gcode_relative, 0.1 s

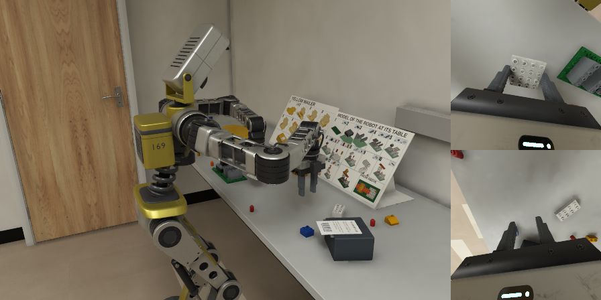R 370 -330 111, 0 0 -100, 99 15 0, 40. L 337 -18 67, 1 -1 -100, -23 97 -1, 63. Base. Camera -290 -1291 644, 34 89 -32, 93 -37 -4

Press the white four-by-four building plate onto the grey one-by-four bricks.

T2 G91 G1 X-7.5 Y22.2 Z4.3 A0.1 B-0.1 C-1.6 S52.8
